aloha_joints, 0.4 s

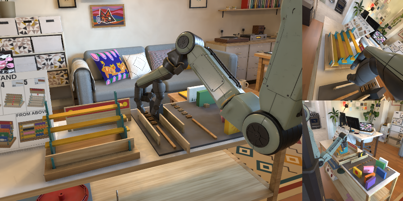R joints 47 3 122 26 -92 -34, 465 -256 148, 7 -1 -100, 99 -7 7, 8, tips 19 37 149, 21 76 150, 8 52 89, -13 49 80. Torso joints 674. Base. Camera 277 491 469, 21 -91 -35, -98 -22 -4
[0.822, 0.053, 2.131, 0.458, -1.611, -0.593, 0.07, 0.019, 0.037, 0.149, 0.021, 0.076, 0.150, 0.008, 0.052, 0.089, -0.013, 0.049, 0.080, 0.674, 0.000, 0.000, 0.000]

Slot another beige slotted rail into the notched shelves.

[1.074, 0.175, 1.911, 0.733, -1.845, -1.091, 0.08, 0.020, 0.037, 0.149, 0.021, 0.076, 0.150, 0.008, 0.053, 0.089, -0.013, 0.049, 0.080, 0.674, 0.000, 0.000, 0.000]
